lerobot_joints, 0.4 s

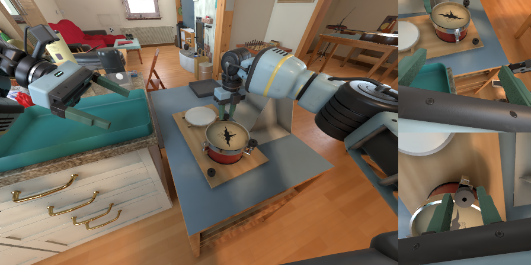R joints 125 21 -87 58 -90 94 22, 660 -184 118, 0 0 -100, 26 -96 0, 37. L joints 100 41 -35 94 -65 90 -46, 527 156 275, -6 -83 -56, -99 13 -10, 110. Torso joints 331. Base. Head -7 44. Camera 220 -11 455, 72 -9 -69, -13 -99 0
{"right_j1.pos": 125.2, "right_j2.pos": 21.4, "right_j3.pos": -87.3, "right_j4.pos": 58.4, "right_j5.pos": -89.5, "right_j6.pos": 94.3, "right_j7.pos": 21.7, "right_grip.pos": 33, "left_j1.pos": 99.5, "left_j2.pos": 40.8, "left_j3.pos": -34.7, "left_j4.pos": 94.1, "left_j5.pos": -65.5, "left_j6.pos": 89.8, "left_j7.pos": -46.4, "left_grip.pos": 100, "t1.pos": 330.6, "forward.pos": 0.0, "left.pos": 0.0, "turn_left.pos": 0.0, "pan.pos": -7.5, "tilt.pos": 43.8}

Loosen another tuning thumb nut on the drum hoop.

{"right_j1.pos": 126.3, "right_j2.pos": 21.0, "right_j3.pos": -89.3, "right_j4.pos": 57.7, "right_j5.pos": -87.6, "right_j6.pos": 93.9, "right_j7.pos": 75.0, "right_grip.pos": 33, "left_j1.pos": 99.8, "left_j2.pos": 40.7, "left_j3.pos": -34.7, "left_j4.pos": 94.1, "left_j5.pos": -65.4, "left_j6.pos": 89.9, "left_j7.pos": -46.3, "left_grip.pos": 100, "t1.pos": 329.4, "forward.pos": 0.0, "left.pos": 0.0, "turn_left.pos": 0.0, "pan.pos": -7.5, "tilt.pos": 43.8}
